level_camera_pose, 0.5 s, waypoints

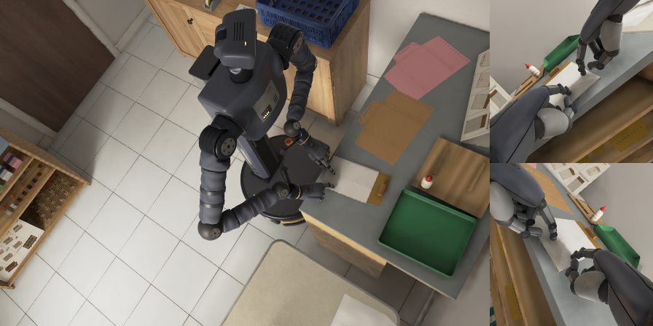R -105 1657 501, 19 98 2, 98 -19 9, 0, tips 33 78 95, 29 111 121, 6 40 64, -10 38 58, -22 37 54. L -80 1663 635, 21 96 -19, -74 28 61, 0, tips 32 -78 95, 30 -115 119, 5 -40 64, -10 -38 58, -22 -38 54. Base. Camera 2454, -23 90 37, 97 25 0
R474914375519598502598481509000t500500500i500500500m500500500r500500500l500500500 L480916409521596481426528561000t500500500i500500500m500500500r500500500l500500500 B500500500

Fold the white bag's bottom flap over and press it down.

R472915376517599502598483509000t501501500i500492503l500501500 L478917410520597483426526561000t501500500i498508503
